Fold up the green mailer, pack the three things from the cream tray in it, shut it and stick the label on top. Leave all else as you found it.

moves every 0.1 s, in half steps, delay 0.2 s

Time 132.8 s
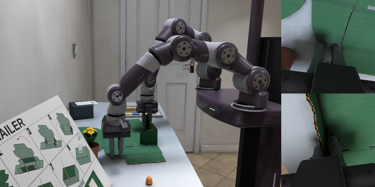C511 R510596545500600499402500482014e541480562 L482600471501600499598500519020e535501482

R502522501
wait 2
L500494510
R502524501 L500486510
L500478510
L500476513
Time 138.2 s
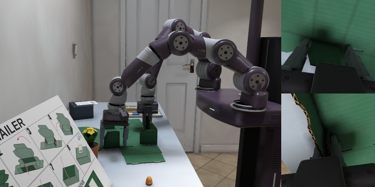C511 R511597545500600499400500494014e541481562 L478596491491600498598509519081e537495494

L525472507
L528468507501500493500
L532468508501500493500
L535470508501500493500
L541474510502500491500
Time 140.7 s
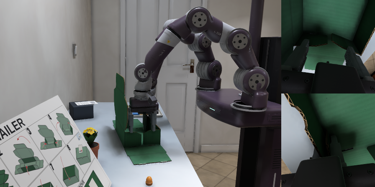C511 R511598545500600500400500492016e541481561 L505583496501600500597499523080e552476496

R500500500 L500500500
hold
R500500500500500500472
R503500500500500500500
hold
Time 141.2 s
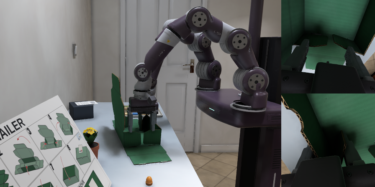C511 R511598545500600500400500492054e541481562 L504583496500600500597500523080e553476496

hold
R502498501
R502486501 L509510502
R502476501 L510516503
R502480501 L512516502
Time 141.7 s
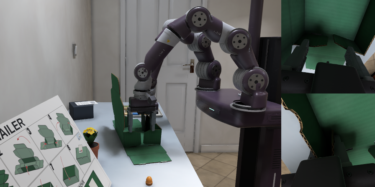C511 R511597545500600500400500492026e541480562 L504583496500600500597500523080e553476496

hold
hold
R501498498
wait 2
R501498498
R501496498
hold
L509516502
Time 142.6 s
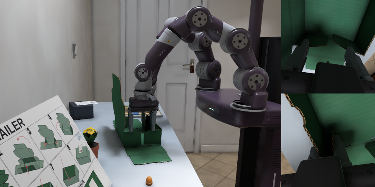C511 R511594545500600500400500492027e543478562 L505583496500600500597500523079e553476496

hold
hold
hold
R500458500500488500530
R497418500500480500500
R491412508500504500500
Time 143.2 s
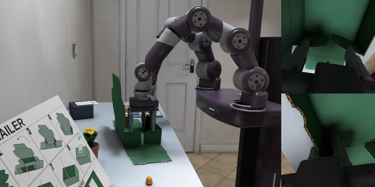C511 R511591545500600500401500489028e544476563 L505583496500600500597500523079e553476496

R483432517501540498500
R474458520501572498500
R465478518503588500500
R462494513502596501500
R460498509500596500500
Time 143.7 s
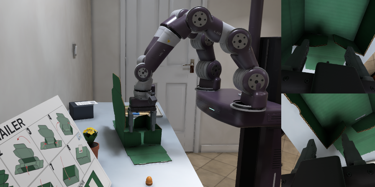C511 R505576549500600500407500536056e548469569 L505583496500600500597500523079e553476496

R460500509500596500500
R459502506502594501500
R462508506500590503500
R468518505499578502500
R481544505499548502500
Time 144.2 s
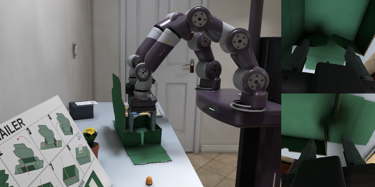C511 R494577551500600500464500593056e542474569 L505583496500600500597500523079e553476496

R494568501
R503582500
R503578500
R503558500
R503532500
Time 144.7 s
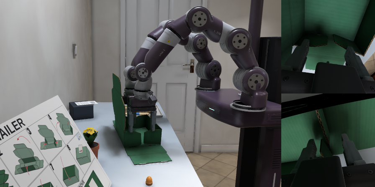C511 R492595551501600500478500598056e534484567 L505583496500600500597500523079e553476496

R503514500
hold
hold
L508516499501500498493
L506516499
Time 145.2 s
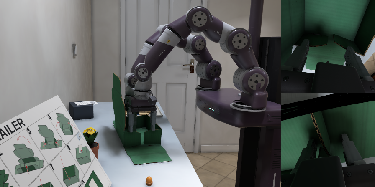C511 R492597551500600500478500597056e532486566 L505583496500600500597500523079e553476496

hold
L506512499
hold
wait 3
R502502501501500498460
R502502501501500498460
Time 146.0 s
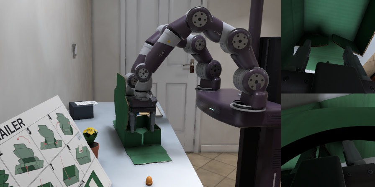C511 R492597551500600500478500597056e532487566 L505584496500600501597500523071e553476496

R502502501500500500463
hold
hold
hold
R503506500 L506510499497500503500
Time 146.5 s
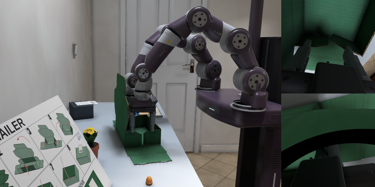C511 R492597551500600500478501598007e532487566 L505584496500600501597500523071e553476496

R503512500 L504504501496500512500
R503516500 L506504499497500513500
L508506491
L508502486499502502500
L506492489
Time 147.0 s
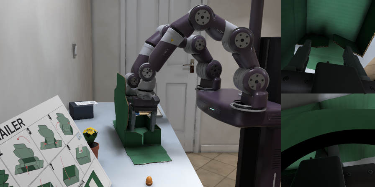C511 R492597551500600500478501598007e532487566 L505583496493600499597507523070e555474496

L505488497
L500490500
hold
hold
L513486477503474493460
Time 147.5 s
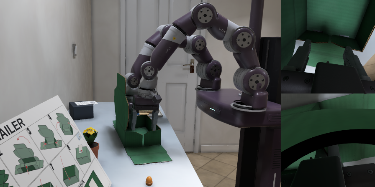C511 R492597551500600500478500598007e532487566 L506581495493600499597507522072e557473496

L528474453506446487460
L535480434504422488460
L535498425502408494467
L526520416501400498500
L517536409500398500500
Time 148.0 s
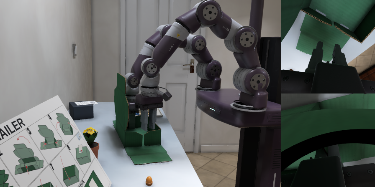C511 R492597551500600500478500598007e532487566 L512578483500600500575500567000e560470489

L514542406498398499500
L513544408498400499500
L507550424500414500500
L503556446500430500500
L499556469498456499500
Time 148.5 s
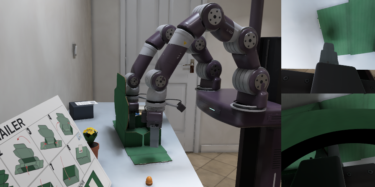C511 R492597551500600500478500598007e532487566 L516589460500600501498499600000e556477476

L497550487497480500500
L500538497
L500524500499498502500
hold
L499504502
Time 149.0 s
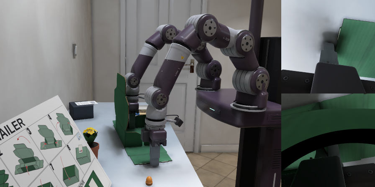C511 R492597551500600500478500598007e532487566 L516600456500600500477500597000e551485472

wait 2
L502504507
L502502514
L501502521500498500500
L497502523
L497502516
